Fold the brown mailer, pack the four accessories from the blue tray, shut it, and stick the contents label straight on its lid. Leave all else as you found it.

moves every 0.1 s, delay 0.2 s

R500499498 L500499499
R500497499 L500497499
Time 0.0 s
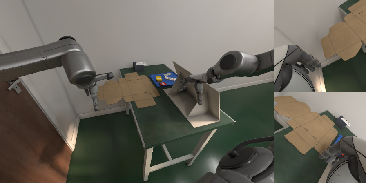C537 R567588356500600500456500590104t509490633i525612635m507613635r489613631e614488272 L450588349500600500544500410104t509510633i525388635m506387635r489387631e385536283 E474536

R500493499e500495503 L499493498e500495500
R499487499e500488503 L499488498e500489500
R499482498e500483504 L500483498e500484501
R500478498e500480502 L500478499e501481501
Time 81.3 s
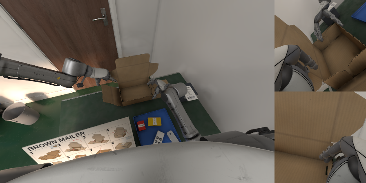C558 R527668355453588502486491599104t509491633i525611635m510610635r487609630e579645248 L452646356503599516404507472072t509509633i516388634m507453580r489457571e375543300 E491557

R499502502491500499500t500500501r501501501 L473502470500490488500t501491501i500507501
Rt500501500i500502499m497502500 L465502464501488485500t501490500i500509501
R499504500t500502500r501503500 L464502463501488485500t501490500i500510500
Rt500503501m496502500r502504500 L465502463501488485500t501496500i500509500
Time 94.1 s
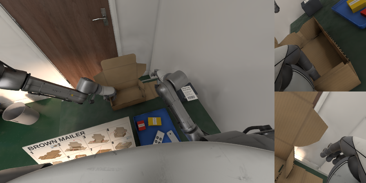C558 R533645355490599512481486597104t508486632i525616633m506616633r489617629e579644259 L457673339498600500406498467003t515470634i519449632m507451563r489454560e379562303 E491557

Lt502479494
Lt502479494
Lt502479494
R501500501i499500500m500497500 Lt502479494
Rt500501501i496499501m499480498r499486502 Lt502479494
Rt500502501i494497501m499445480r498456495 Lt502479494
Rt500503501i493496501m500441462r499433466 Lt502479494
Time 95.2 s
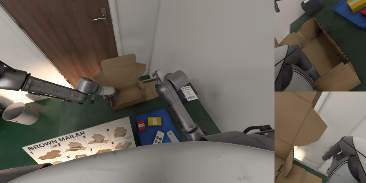C558 R533645356490599512481486597075t509489633i517613634m506549591r488544587e579644259 L457673339498600500406498467003t515470634i519449632m507451563r489454560e379562303 E491557

Rr501500495 Lt502479494
Lt502479494
Rr500501498 Lt502479494
Lt502479494
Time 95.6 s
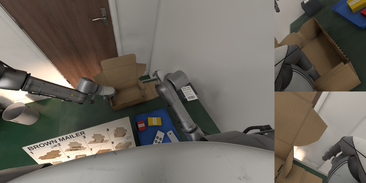C558 R533645356490599512481486597074t509490633i517612634m506547581r489543572e579644259 L457673339498600500406498467003t515470634i519449632m507451563r489454560e379562303 E491557

Lt502479494
Lt502479494
Lt502479494
R501500500500500499500t501503501i500494502 Lt502479494
R499501503501495498500t501507501i500490502 Lt502479494
R497503506502489497500t502509501i500488501 Lt502479494
R497504507502486497500t502510500i500489500 Lt502479494
R497504507502486497500t502509500i500491498 Lt502479494
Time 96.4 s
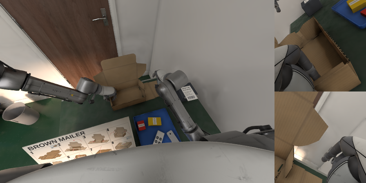C558 R533645356491599513478486597067t509493634i517606636m506547581r489544571e580643260 L457673339498600500406498467003t515470634i519449632m507451563r489454560e380562303 E491557

R497504507503486497500t502509497i500491494 Lt502479494
R497504507503486497500t502509494i499491491 Lt502479494
R497504507502486497500t502509491i499491490 Lt502479494
R497504507502486497500t502509491i500491494 Lt502479494
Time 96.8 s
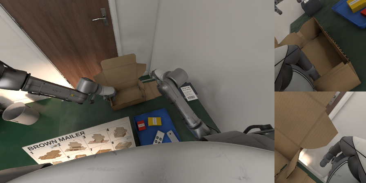C558 R531647359494599514458484589046t511507634i517591633m506547581r489544571e588640265 L457673339498600500406498467003t515470634i519449632m507451563r489454560e379562303 E491557

R497504507503486497500t502510494i501491497 Lt502479494
R497504506503486497500t502510497i501491499 Lt502479494
R497504507502486497500i500495500 Lt502479494
R497503507502486497500t501504500i501495500 Lt502479494
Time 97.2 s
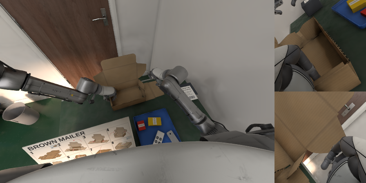C558 R529649362496598517439484578028t514519623i517579624m506547581r489544571e595637270 L457673339498600500406498467003t515470634i519449632m507451563r489454560e379562303 E491557

R497504507502485496500t501503500i501495500 Lt502479494
R496504507503485496500 Lt502479494
R496503507503486497500t501504500i500498500 Lt502479494
R497504506502486497500t501504500 Lt502479494
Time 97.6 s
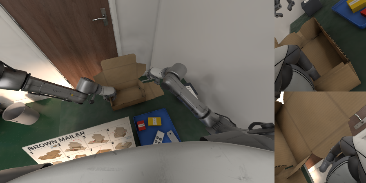C558 R528651365498598520423486562017t516526622i518572624m506547581r489544571e601631277 L457673339498600500406498467003t515470634i519449632m507451563r489454560e379562303 E491557

R497503507502486497500i500496499m500500499r500500499 Lt502479494
R497504507502486497500t500501500i500499500r499500500 Lt502479494
R497504507502486497500t500501500r500500501 Lt502479494
R497504507502486497500m500500501r500500501 Lt502479494
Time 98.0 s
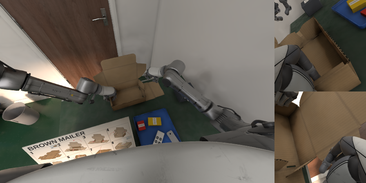C558 R526652368499597523411489543011t516531622i518569624m506547580r489544571e605626284 L457673339498600500406498467003t515470634i519449632m507451563r489454560e379562303 E491557

R497504507502486497500 Lt502479494
R497503507502486497500 Lt502479494
R497503507502486497500 Lt502479494
R496504507503486496500 Lt502479494
